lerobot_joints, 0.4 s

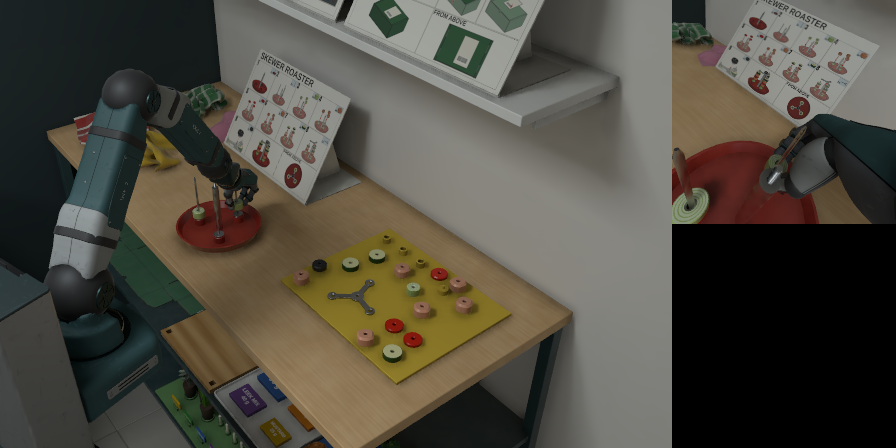R joints -15 35 108 -3 27, 632 187 65, 3 29 -96, 99 -10 0, 22, tips 15 28 124, 23 66 125, 7 65 125. Torso joints 659. Base. Camera -461 -941 1081, 66 49 -57, 60 -80 0
{"j1.pos": -15.3, "j2.pos": 34.8, "j3.pos": 108.2, "j4.pos": -3.2, "j5.pos": 26.9, "grip.pos": 23, "thumb_x.pos": 15.1, "thumb_y.pos": 28.3, "thumb_z.pos": 124.3, "index_x.pos": 23.4, "index_y.pos": 66.0, "index_z.pos": 125.2, "middle_x.pos": 6.8, "middle_y.pos": 64.7, "middle_z.pos": 125.4, "t1.pos": 659.3, "forward.pos": 0.0, "left.pos": 0.0, "turn_left.pos": 0.0}

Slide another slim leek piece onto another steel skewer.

{"j1.pos": -15.2, "j2.pos": 36.7, "j3.pos": 108.3, "j4.pos": -5.4, "j5.pos": 26.9, "grip.pos": 28, "thumb_x.pos": 15.1, "thumb_y.pos": 25.0, "thumb_z.pos": 124.8, "index_x.pos": 23.6, "index_y.pos": 69.4, "index_z.pos": 125.6, "middle_x.pos": 6.8, "middle_y.pos": 67.9, "middle_z.pos": 125.5, "t1.pos": 659.4, "forward.pos": 0.0, "left.pos": 0.0, "turn_left.pos": 0.0}
